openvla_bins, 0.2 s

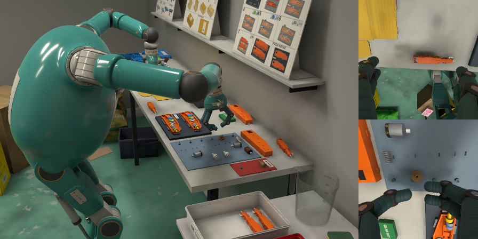R 155 34 1478, 15 89 43, -94 26 -21, 18, tips 0 -18 130, 12 17 131, -12 17 131. L -128 -168 1806, 1 92 39, 30 37 -88, 126, tips 0 75 145, 12 -74 147, -12 -74 147. Base. Camera 661, -2 -92 -39

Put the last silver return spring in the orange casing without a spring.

160 136 117 130 132 122 37 128 128 128 128 128 128 128 128 128 128 128 128 128 128 128 255 128 128 128 128 128 128 128 128 128 128 128 128
